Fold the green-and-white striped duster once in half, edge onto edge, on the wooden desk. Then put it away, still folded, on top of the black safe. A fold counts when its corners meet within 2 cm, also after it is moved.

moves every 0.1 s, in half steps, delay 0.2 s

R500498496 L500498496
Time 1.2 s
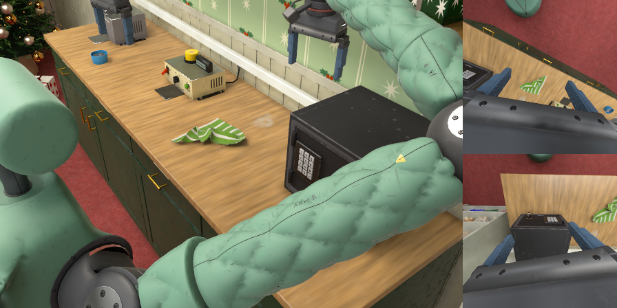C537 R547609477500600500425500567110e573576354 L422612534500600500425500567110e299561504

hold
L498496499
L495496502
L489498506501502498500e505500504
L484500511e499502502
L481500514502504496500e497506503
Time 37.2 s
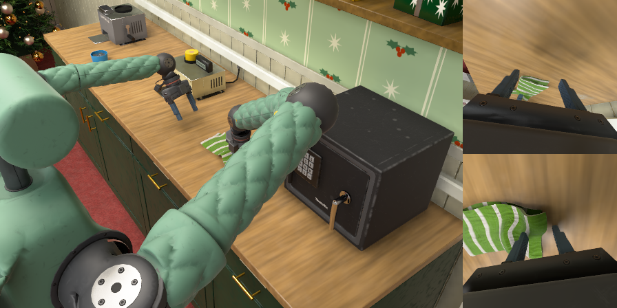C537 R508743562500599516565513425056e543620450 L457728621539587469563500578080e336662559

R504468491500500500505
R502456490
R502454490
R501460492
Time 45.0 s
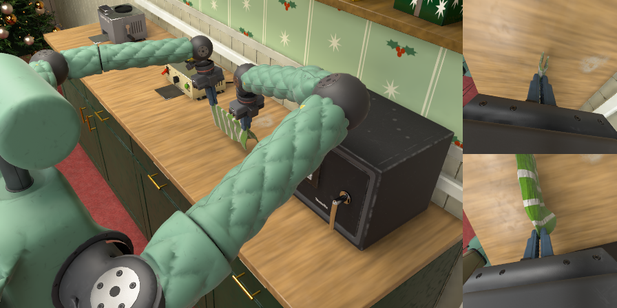C537 R512705562499598521582489556006e553608437 L483706605518598491582490556004e355647563

hold
L499496497
hold
L499498497
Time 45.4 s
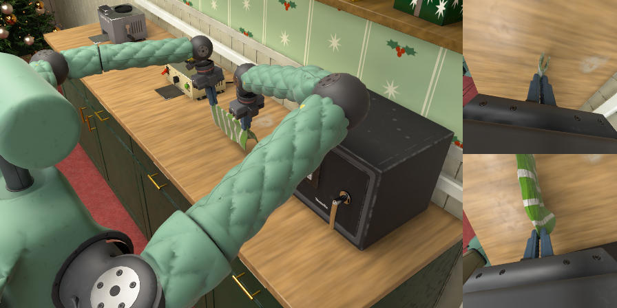C537 R512705562499598521582489556006e553608437 L483706605518598491582490556004e355647563

hold
hold
hold
hold
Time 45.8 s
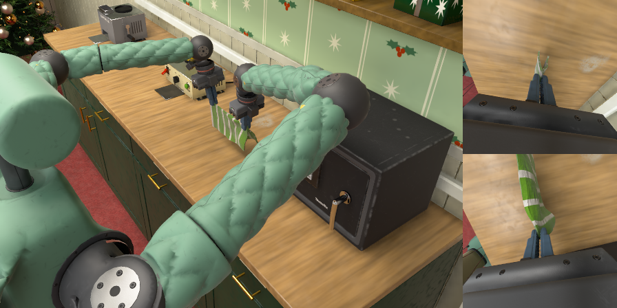C537 R512705562499598521582489556006e553608437 L484705605518598491582490556004e355647563

hold
hold
hold
hold
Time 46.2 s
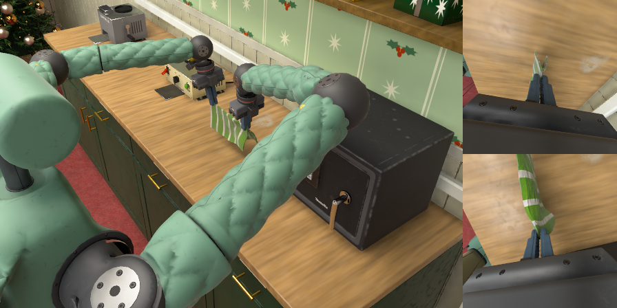C537 R512705562499598521582489556006e553608437 L484705605518598491582490556004e355647563

hold
hold
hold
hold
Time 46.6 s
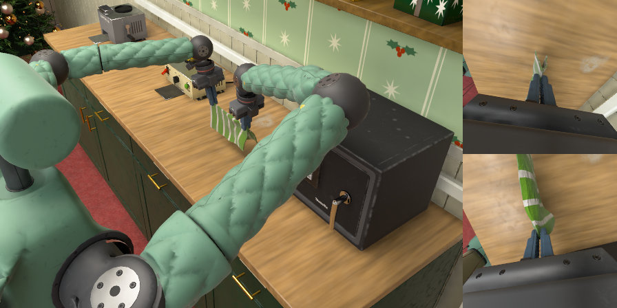C537 R512705562499598521582489556006e553608437 L484706605518598491582490556004e355647563

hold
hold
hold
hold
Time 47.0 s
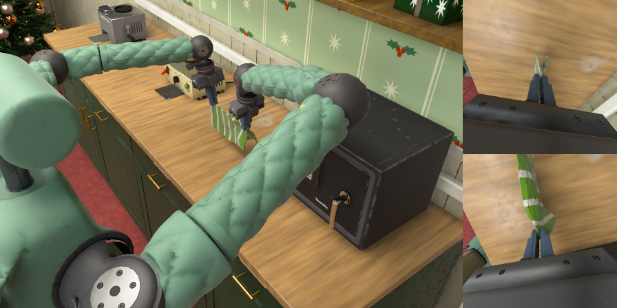C537 R512705562499598521582489556006e553608437 L484705605518598491582490556004e355647563

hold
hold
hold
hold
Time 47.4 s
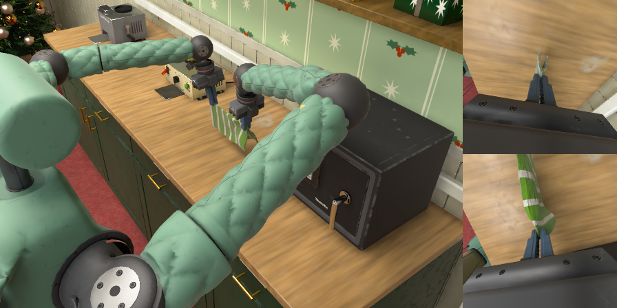C537 R512705562499598521582489556006e553608437 L484706605518598491582490556004e355647563

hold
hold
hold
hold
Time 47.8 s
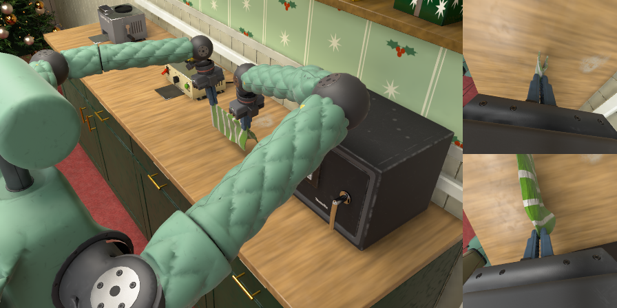C537 R512705562499598521582489556006e553608437 L484706605518598491582490556004e355647563

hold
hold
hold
R503486493 L500486496
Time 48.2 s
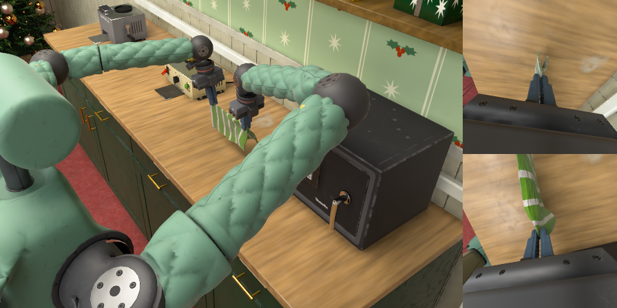C537 R512705562499598521582489556006e553608437 L484706605518598491582490556004e355647563

R505470489501500498500 L501470492501500498500
R506446485502500494500 L504444486504500495500
R509426480505500493500 L505424483505500493500
R510404476505500493500 L509404478505500493500e509474499
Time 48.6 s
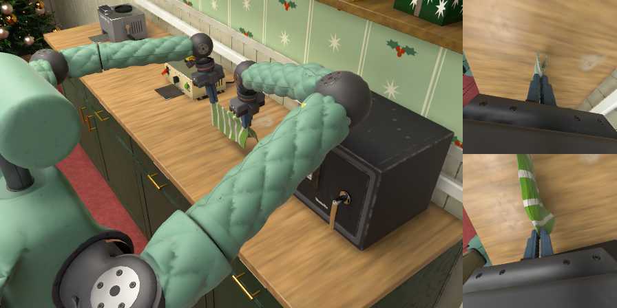C537 R513701562499598521582489556006e553607435 L484702604519598491582489556004e354646563

R512392472505500493500 L513392475505500493500e515468500
R514386473506500492500e494448473 L514384473506500492500e513466499
R516386472506500492500e493448471 L516386472507500490500e513470499
R522390468507500490500 L521390467507500490500e520468500
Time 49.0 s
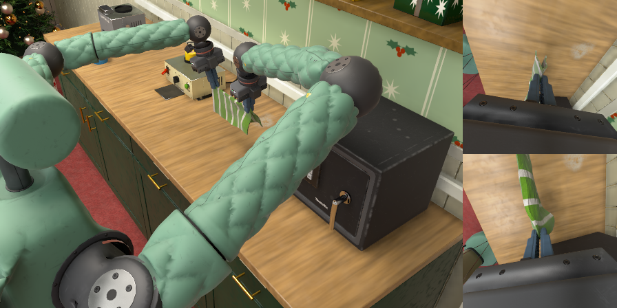C537 R515682557504597525582482555006e554596428 L486683600524597495582483555004e352640562

R530400461507500490500 L530396461507500490500e524472500
R541408450507500490500 L541404450507500490500e530476500
R549414441507500488500 L551414443507500488500e537476501
R556418437507500488500 L556418437507500488500e541476500
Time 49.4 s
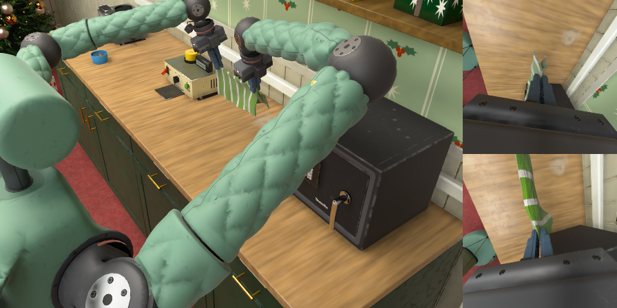C537 R520660551510595530580474554006e554582417 L491661593531595499580474554004e353633562

R556422435507500488500 L559420434510500487500e546476500
R563428434508500486500 L564428432510500487500e555478500
R569440432508500486500 L568440433510500487500e557480499
R579456434508500486500 L576456435508500486500e564486499
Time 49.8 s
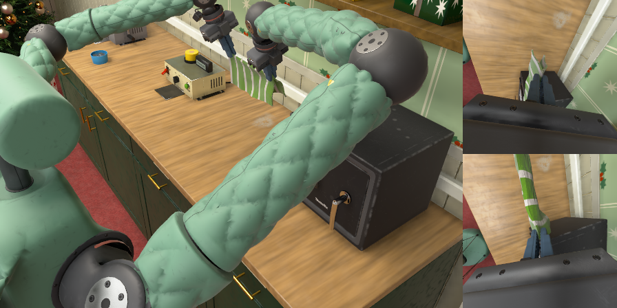C537 R531644539518592536577464553006e558572401 L503645581539592504577464552004e359626561

R584472436508500486500 L583472438508500486500e568492499
R592486437508500486500 L592486437510500487500e577496498
R597496437508502486500 L597494437511500485500e578500496
R597498437510502487500 L598498435511500485500e583502494
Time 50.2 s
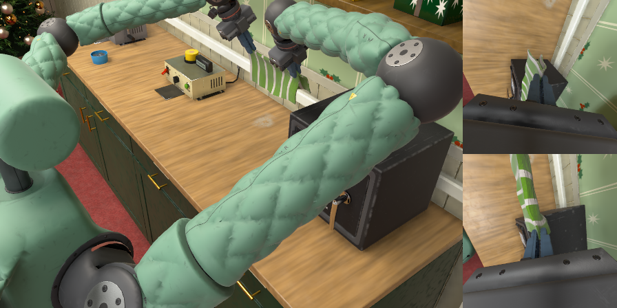C537 R548636526527587541573454550006e563569382 L519637568548587509574455550004e369622561

R598498435511500485500 L598498435511500485500e586504491
R596496435509500484500 L595498436511500485500e590502489
R595500436509500484500 L594498438511500485500e589504486
R598498440511500485500 L595498441511500485500e590506484
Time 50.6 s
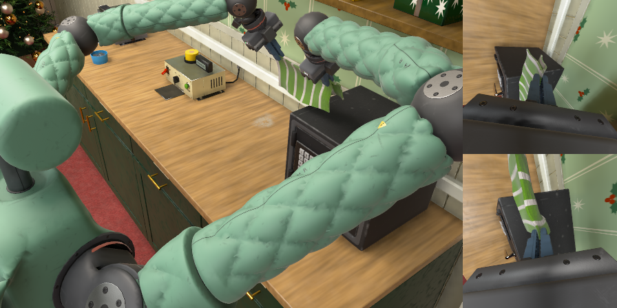C537 R568637513535581547568444546006e570572365 L540638555556582516569444546004e384620559

R597500446512500483500 L596500448512500483500e590512482
R595502461513500480500e541568456 L595502461514500478500e581518483
R592506479516502474500e542576473 L592508479516500474500e573524483
R595510493519502471500e535566485 L592510494519500471500
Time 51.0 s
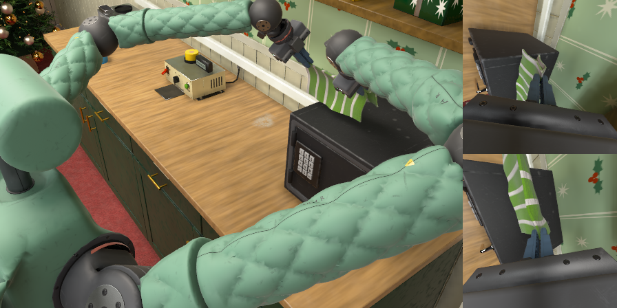C537 R589637502543573553561433542006e575577348 L560638544564574521562434542004e400619556

R587506505522500468500e523548497 L588510508522500468500
R585510510522500468500e523550503 L585512510523500466500
R577512507520500469500e525554508 L576514511520500469500
R562522503515500476500e523552512 L561522505515500476500
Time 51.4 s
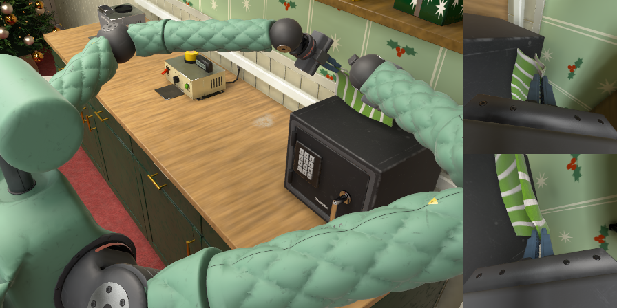C537 R609640501556555562547417531006e581590341 L580641543577556530547418531004e413623553

R538532497511500485500e519544512 L538532499509500484500
R507538488501500498500e512530507 L505540489501500498500
R478540480491500511500e511528505 L477540482493500510500
R454534469484500522500e509526499 L455534472486500522500
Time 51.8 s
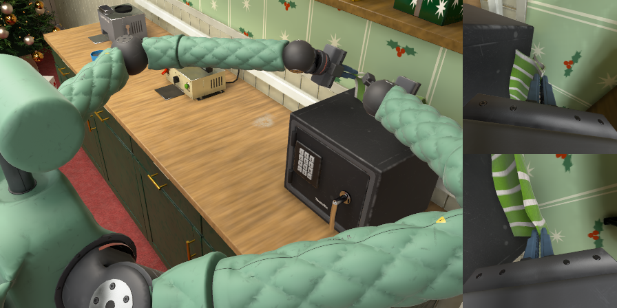C537 R621646501563541566535409523006e585599339 L592647543584542534535409524004e421632552

R444530463481500529500 L443532465481500529500
R442526462479500534500 L440526461477500534500
R443524465477500534500 L444526463477500534500
R449526467477500534500 L449524467476500535500
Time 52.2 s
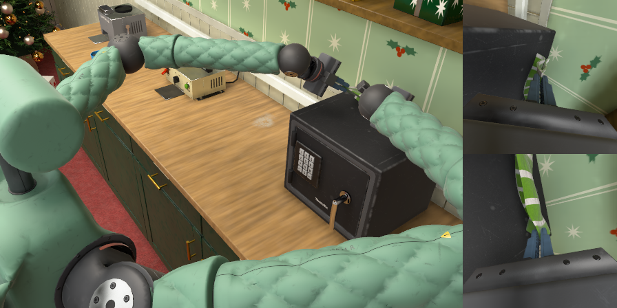C537 R612654495555557561548419533005e586602336 L584655537577557529548419532004e419631552

R452522471477500534500e497488516 L452524471476500535500
R454522471477500534500 L452522471479500534500
R454522471477500534500 L454522471479500533500
R459522474478500530500 L459522474480500531500
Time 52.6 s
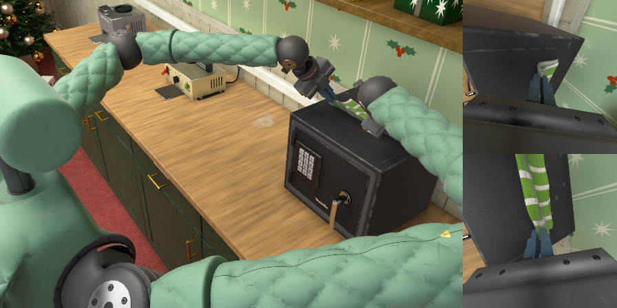C537 R603659488539577550565439544006e585600334 L574660530560578518566439544004e418628552

R466516479483500525500 L466518479482500527500
R474512484488500519500 L474514484487500520500
R481508489491500511500 L482506490493500512500
R489502495495500507500 L489502495495500507500e516504494
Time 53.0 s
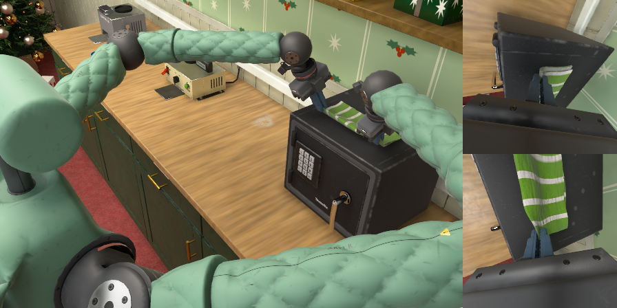C537 R595664483522590538576459551006e585600335 L567665525543590507576460551004e420628552

L492502499
hold
R496496498
hold
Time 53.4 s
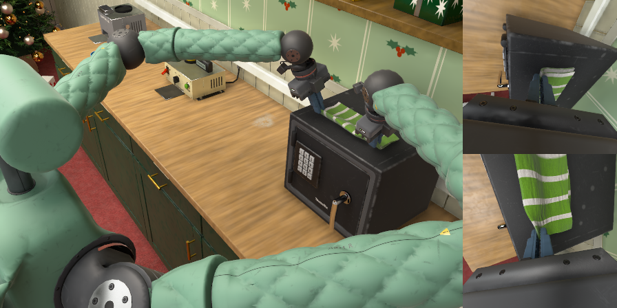C537 R594665482518592536577464552006e585600336 L565665524540592504577464552004e420627551

hold
R495496502
hold
R495496502
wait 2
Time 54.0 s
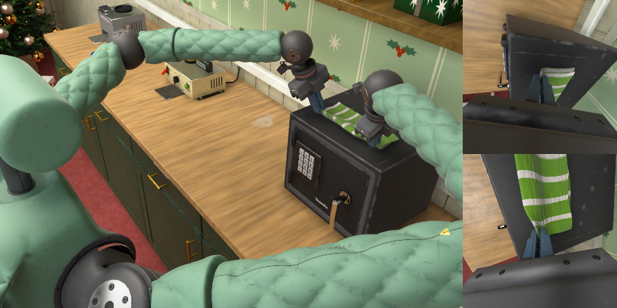C537 R594665482518592536577464552006e585600336 L565665524540592504577464552004e420627551

hold
R493502497 L494508499
R489508495500500500540 L491512496500498500540
L492510499500498500540
L494506499501500503540
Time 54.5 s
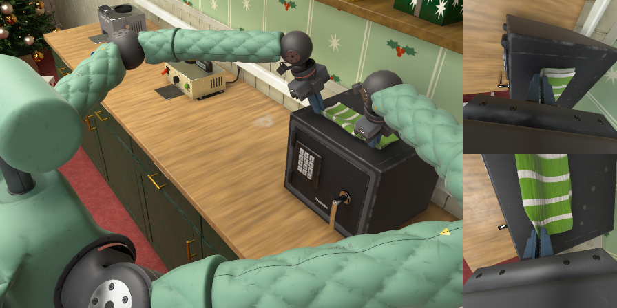C537 R593666482518592536577464552006e585600336 L565666524540592504577464552004e420627551

R497494501e501496518
L498494499500500500500
R494490498 L496496498
R494490498500500500504 L496492498499500497505
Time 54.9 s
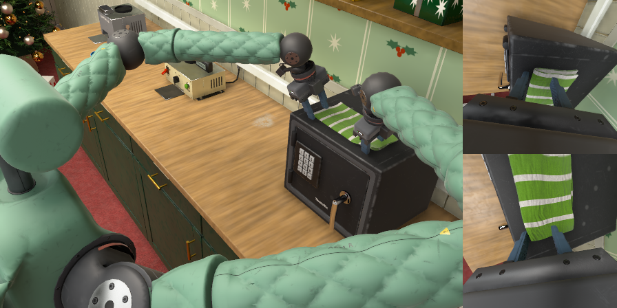C537 R593666482518592536577464552046e585600336 L564667524539592504577464552044e420628552

R498484495504498502500 L495484502497502497500
R503478493507496505510 L491478507493504495510
R509466484513494510500 L487464516486506492500
R513456475519492512509 L481456524481508488509
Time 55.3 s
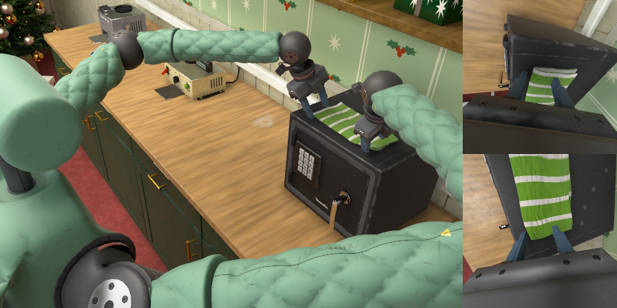C537 R593664481517591537577464552058e585600335 L564665524541591503577464552058e419628552

R516456463523490517500 L471454533476510485500
R520458454527488518508 L464460539473512482508
R525464448528486521500 L459464545469512480500e452556521
R522470449528486521504 L458472543469512482504e458558517
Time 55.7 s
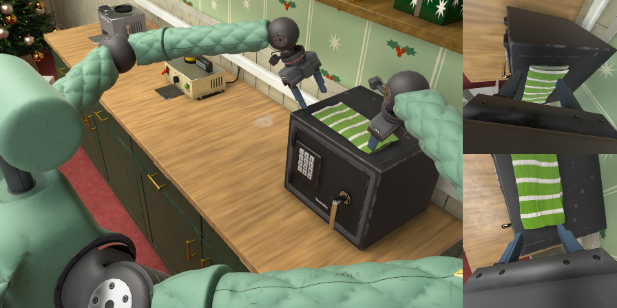C537 R596657476505586550578465552076e586606323 L560657529548587487578465552076e412632555

R518478458523490518500 L464476537474512484500e474550510
R511484470516492513500e498530473 L474484526483508488500
R504490485 L483490514492504494500
hold
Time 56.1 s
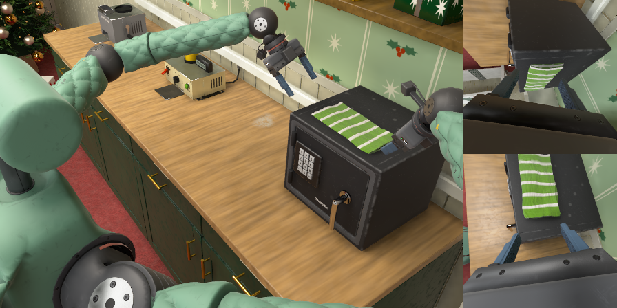C537 R601652466490576565578466552081e585619306 L553652538556576467578465553080e400642560

hold
hold
R496496498
hold
L496498500
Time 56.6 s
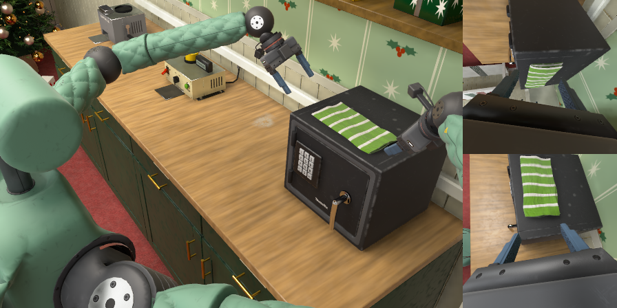C537 R602651465487574566578466553081e584620304 L552651539557574465578466553080e398644560

hold
L495498502
hold
hold
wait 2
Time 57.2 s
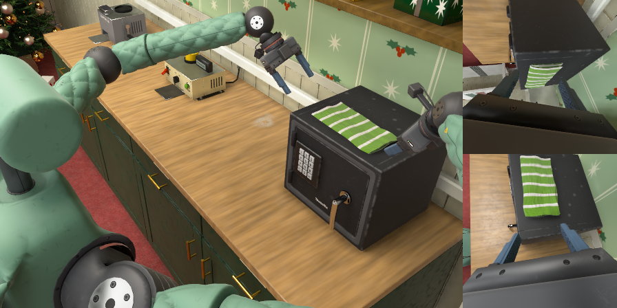C537 R602651465488574566578466553081e584620304 L551652539557575465578466553080e397644560

hold
hold
hold
hold
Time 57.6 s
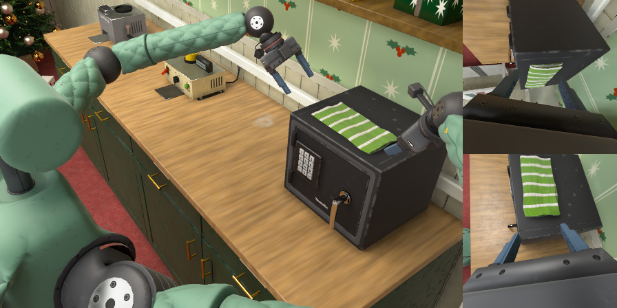C537 R602651465488574566578466553081e584620304 L551652539557575465578466553080e397644560

hold
hold
hold
hold
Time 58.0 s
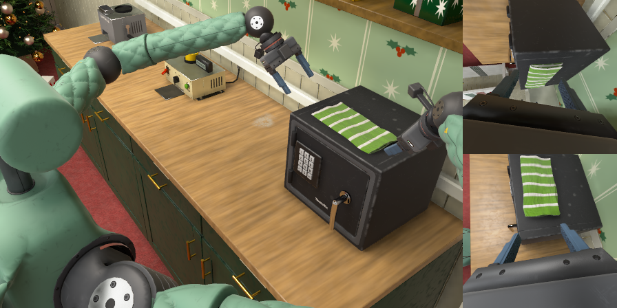C537 R602651465488574566578466553081e584620304 L551652539557575465578466553080e397644560

done
